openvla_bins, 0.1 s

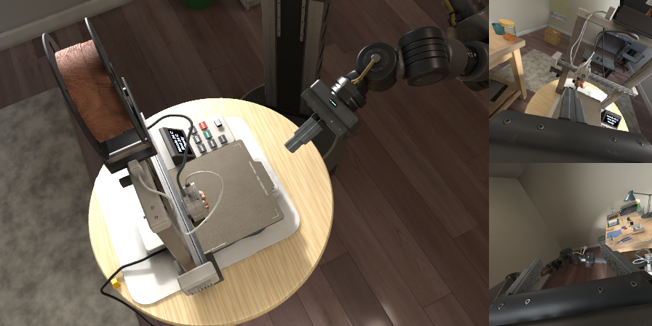R -117 -428 676, 78 57 -28, -61 79 -10, 110. L 92 -34 818, -72 67 17, -59 -73 34, 0. Camera 1008, -7 -47 -88

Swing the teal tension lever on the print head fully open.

128 128 128 128 128 128 255 113 138 131 135 131 124 1
